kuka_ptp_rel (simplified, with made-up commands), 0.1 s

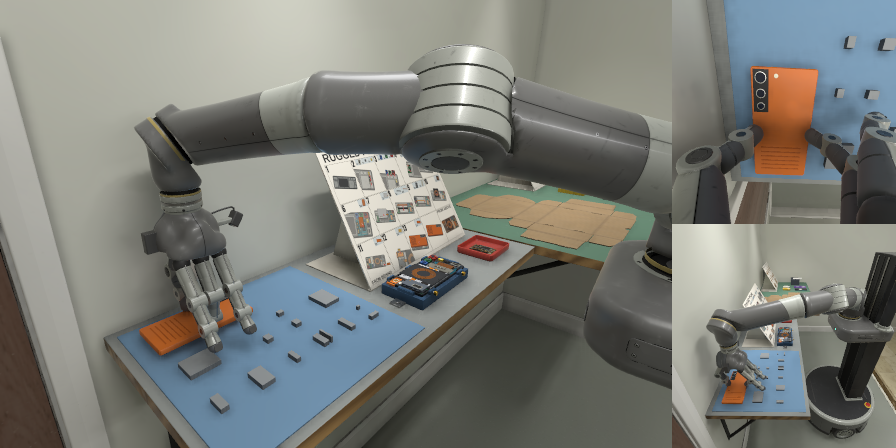R joints -56 72 -63 54 30 97 163, 676 388 839, 0 0 -100, -100 6 0, 55, tips 0 -40 176, 30 107 171, 0 38 178, -30 109 169. Torso joints 671. Base. Camera 131 664 1183, 61 -72 -33, -76 -65 -1

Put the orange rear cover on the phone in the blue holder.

PTP_REL {A1 -0.06, A2 -0.28, A3 -0.07, A4 0.02, A5 -0.27, A6 0.27, A7 -0.08}
GRIP(39.5)
